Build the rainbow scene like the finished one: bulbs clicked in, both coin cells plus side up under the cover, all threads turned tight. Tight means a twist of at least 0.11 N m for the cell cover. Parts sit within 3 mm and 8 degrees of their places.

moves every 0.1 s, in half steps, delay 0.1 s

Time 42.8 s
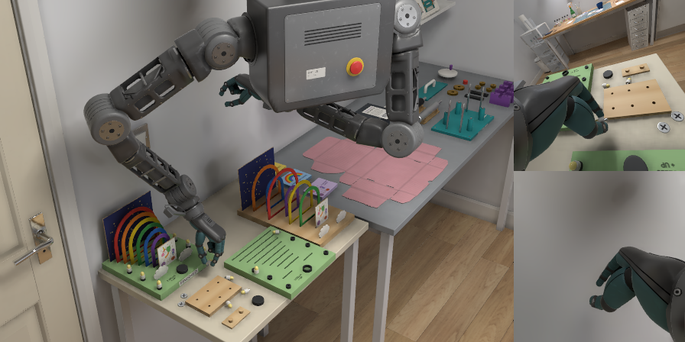C530 R467710729426561527456425549011t515529624i515565626m506544574r490540566e592713662 L456795634491599486404495529003t515466624i516442626m507456569r490459561e400673619

L550492476545486495500t501493498i501506498m500500499
L548500479542488496500t501495499i500505499
L542500480537490496500
L538500485529492496500
L530502488525494497500i501505498
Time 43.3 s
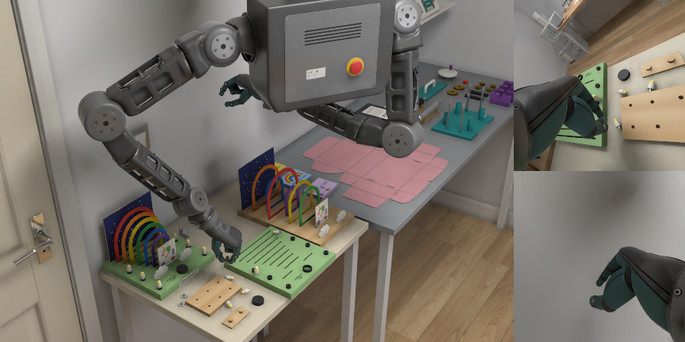C530 R467710729426561527456425549011t515529624i515565626m506544574r490540566e592713662 L469791629494597524401490514003t515466624i516442626m507456568r490459561e402667608

L529502487525492497500
L529504483527492499500
L539504480535490498500
L558506473549486496500
L573508464561480495500
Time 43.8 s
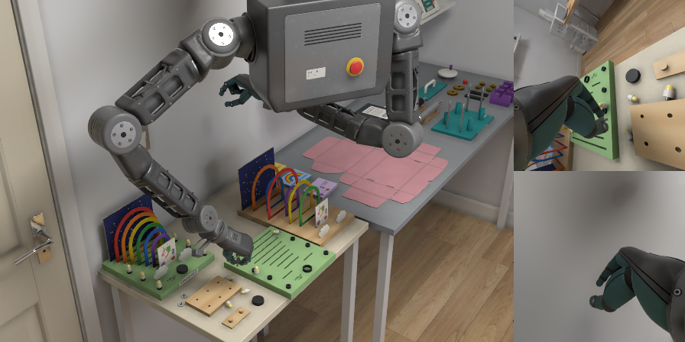C530 R467710729426561527456425549011t515529624i515565626m506544574r490540566e592713662 L477791627494588547401490505003t515467624i516442625m507456568r490459561e414668591

L581508463567478497500t501493499i501506499
L576510469565480496500t501493498i501507498m500500499r500499499
L569516476559482497500t501492498r500499498
L558522483552486496500t501491497i501509497m500499498r500499498
L544534487538488497500t501490497i501509497m500500497r500499498
